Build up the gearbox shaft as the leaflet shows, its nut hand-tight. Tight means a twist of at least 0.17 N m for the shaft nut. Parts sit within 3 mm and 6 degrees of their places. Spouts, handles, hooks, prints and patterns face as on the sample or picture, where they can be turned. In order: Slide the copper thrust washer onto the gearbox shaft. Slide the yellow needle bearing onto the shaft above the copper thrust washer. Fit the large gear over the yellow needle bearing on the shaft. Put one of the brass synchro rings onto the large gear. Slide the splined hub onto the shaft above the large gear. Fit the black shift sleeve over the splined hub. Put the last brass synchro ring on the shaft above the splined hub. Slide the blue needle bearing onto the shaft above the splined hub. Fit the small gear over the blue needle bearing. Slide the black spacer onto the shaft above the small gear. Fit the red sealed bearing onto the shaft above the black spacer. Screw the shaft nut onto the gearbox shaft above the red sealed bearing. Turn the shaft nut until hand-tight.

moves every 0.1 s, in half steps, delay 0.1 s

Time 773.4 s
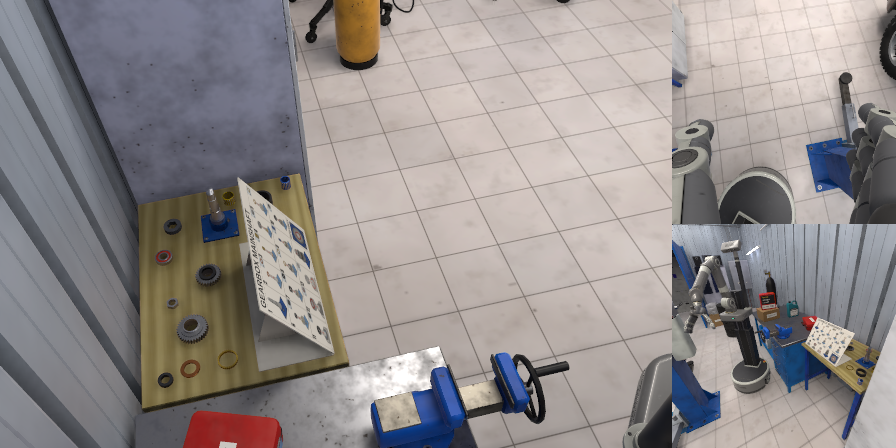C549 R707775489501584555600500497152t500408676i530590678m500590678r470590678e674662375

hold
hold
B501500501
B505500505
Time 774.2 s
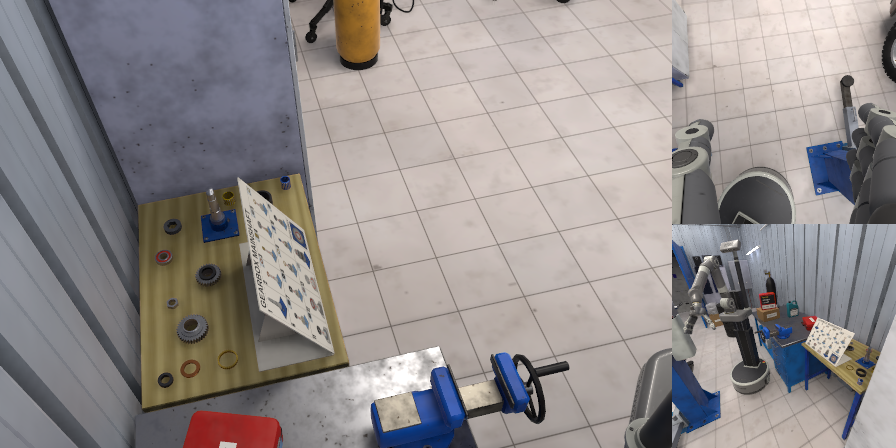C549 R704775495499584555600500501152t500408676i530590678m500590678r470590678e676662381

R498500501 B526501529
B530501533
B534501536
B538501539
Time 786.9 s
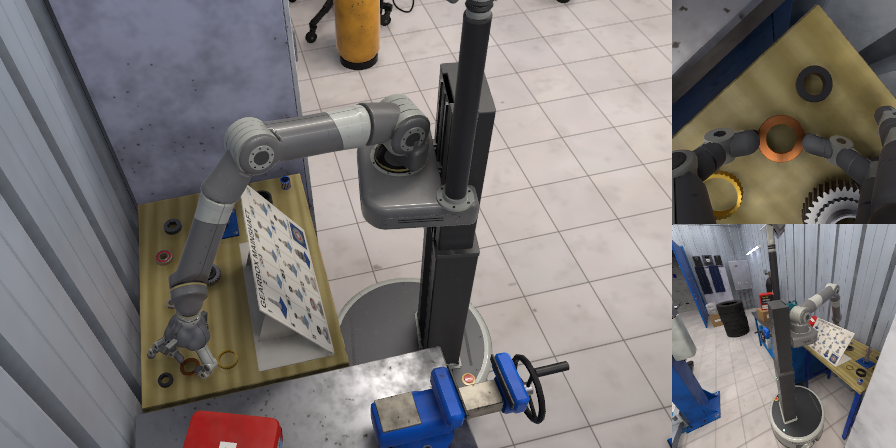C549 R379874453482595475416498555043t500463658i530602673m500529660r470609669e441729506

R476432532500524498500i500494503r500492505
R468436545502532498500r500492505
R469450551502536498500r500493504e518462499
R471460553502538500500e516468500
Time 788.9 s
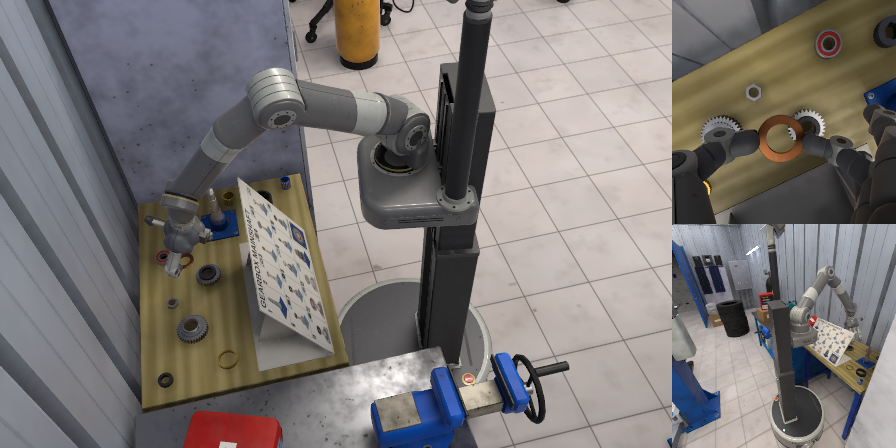C549 R375841520479597509536499593043t500463658i530595676m500529660r470598676e457701507

R512482569502538500500
R512480569502538500500m500489496r500499500
R512482571502538502500
R511482573502538502500
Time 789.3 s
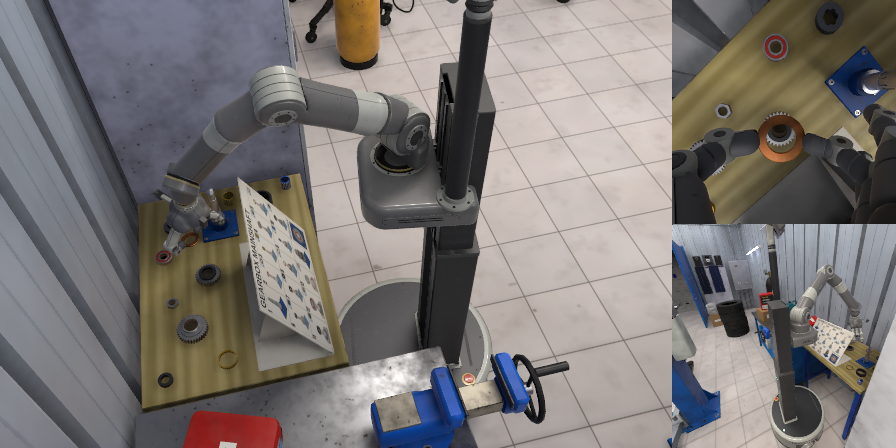C549 R378837535482597516561498579043t500463658i530595676m500529661r470597676e458699506

R511482573502536502500r500498501
R513484575502536502500e495500509
R514484579504538501500e493502509
R514484581504538501500e490508503
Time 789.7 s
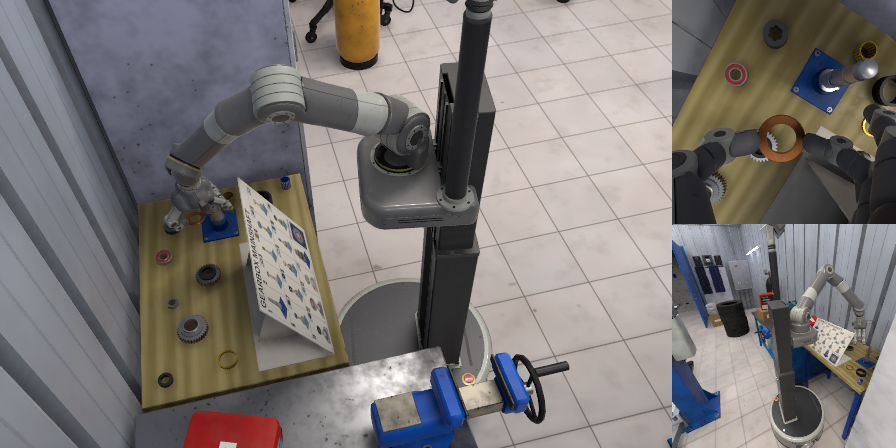C549 R381833552486597522581499558043t500463658i530595676m500529661r470595676e457699508

R514488581504538501500e486514502
R512492581504536501500
R512498579506534501500
R512508565506528501500
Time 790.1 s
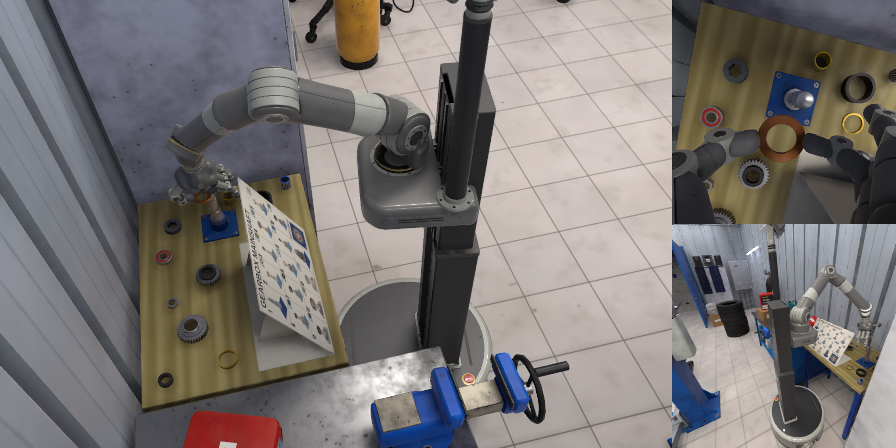C549 R384830570492596528594499533043t500463658i530595676m500529661r470595677e454703510

R508516543504520501500
R503514522502510500500
R501506508
hold
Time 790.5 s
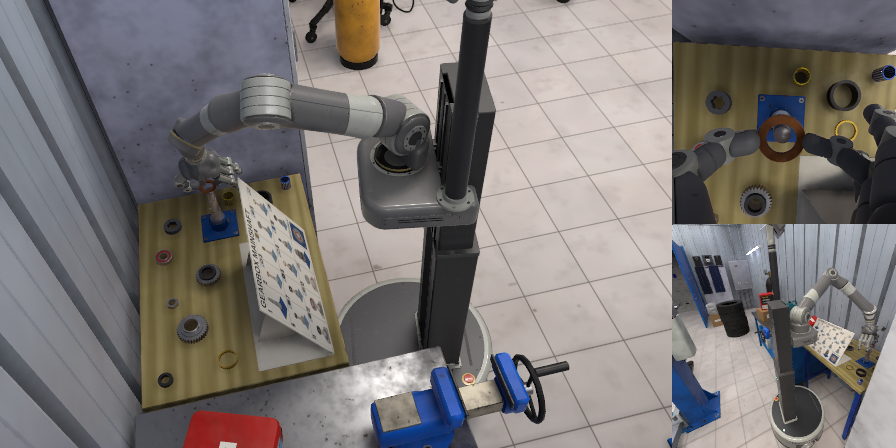C549 R385833578496595531598498521043t500463658i530595676m500529661r470595677e451706510

hold
R502520498
R502546498
R500564498
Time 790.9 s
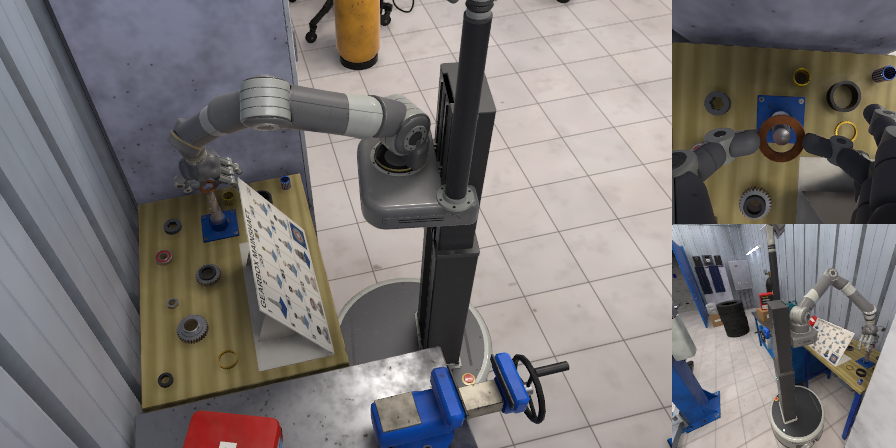C549 R386836578496595531598498521043t500463658i530595676m500529661r470595677e449709510

R498568500
R500564500
R502552500
R502542498
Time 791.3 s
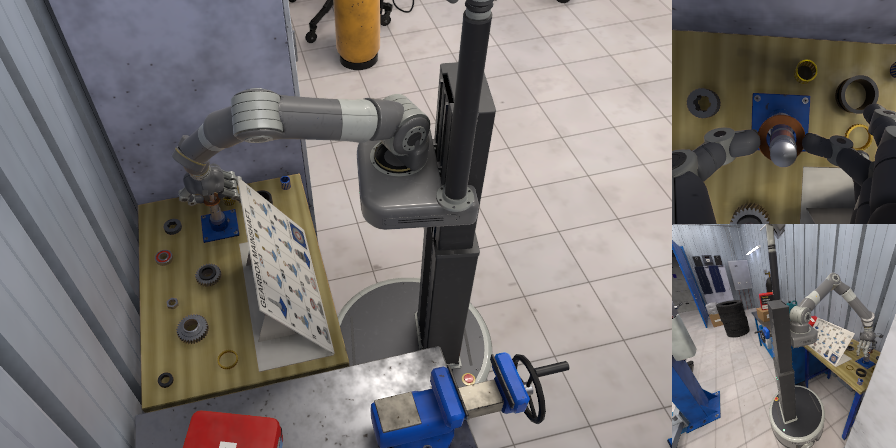C549 R386851578496595531598498521043t500463658i530595676m500529661r470595677e444718511

R500534500
R500524500500500502500
R500516500502500502500
R502508500506500501500
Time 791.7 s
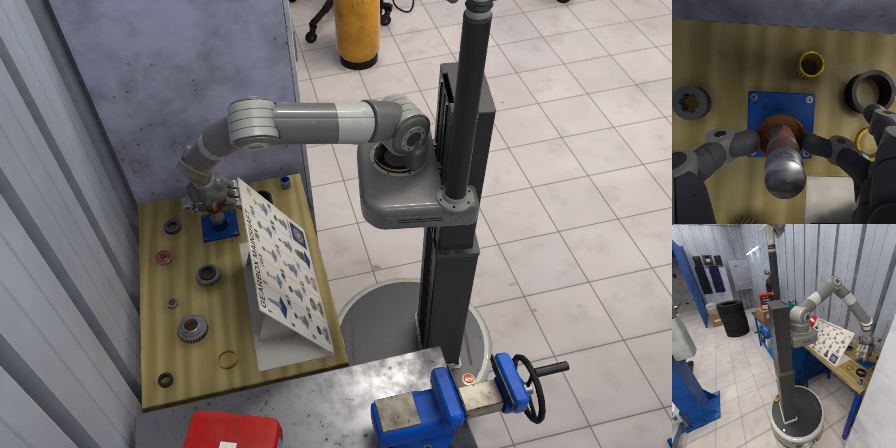C549 R386857578495595531598498521042t500464658i530595676m500529661r470595677e442722511

R502506498510500503500
R502508498515500504500
R500510498521500505500
R502512498525500504500
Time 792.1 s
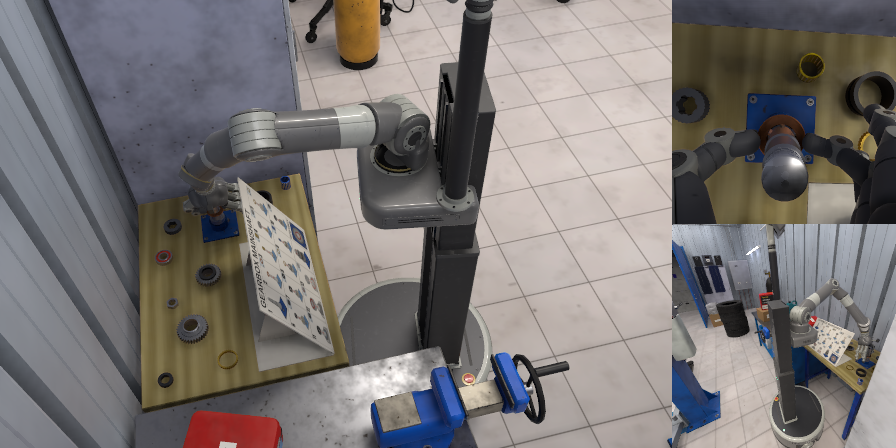C549 R386859578493592540598498520042t500464658i530595676m500529661r470595677e444729501

R499512496525500504500
R499518496523500505500
R500522498521500505500
R502524498
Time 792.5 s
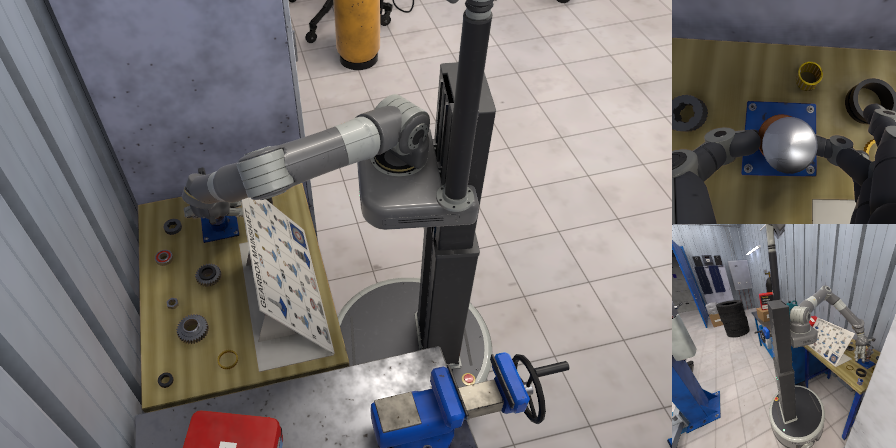C549 R386862578490583555598498520042t500464658i530595676m500529661r470595677e450745487

R502524500
R500516500
hold
hold
